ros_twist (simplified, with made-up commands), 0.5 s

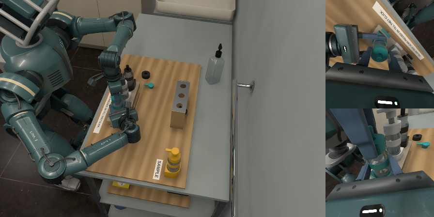R 378 -56 99, -55 79 -27, 83 56 -1, 48. L 379 -60 159, 0 0 -100, -48 88 0, 44. Base. Camera 681 -761 1004, -9 63 -78, 98 18 3

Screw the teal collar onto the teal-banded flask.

right_twist: {linear: {x: 0.000, y: 0.000, z: 0.000}, angular: {x: 0.00, y: 0.00, z: 0.00}}
right_gripper: {position: 0.038}
left_twist: {linear: {x: 0.001, y: 0.004, z: 0.001}, angular: {x: -0.02, y: -0.01, z: -2.00}}
left_gripper: {position: 0.034}
cmd_vel: {linear: {x: 0.000, y: 0.000}, angular: {z: 0.000}}
